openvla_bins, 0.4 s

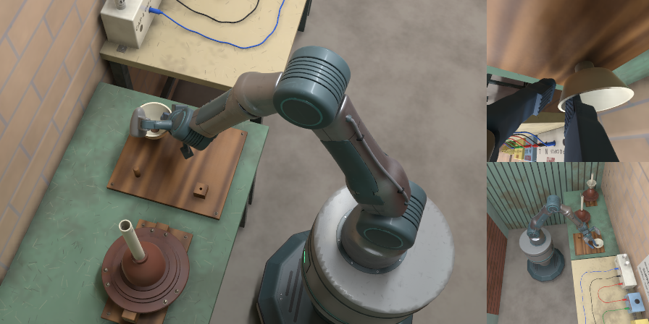R -196 -111 1445, -36 -16 92, -93 -1 -36, 21. Camera 2063, 3 -44 -90

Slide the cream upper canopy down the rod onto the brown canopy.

128 129 128 130 129 130 0
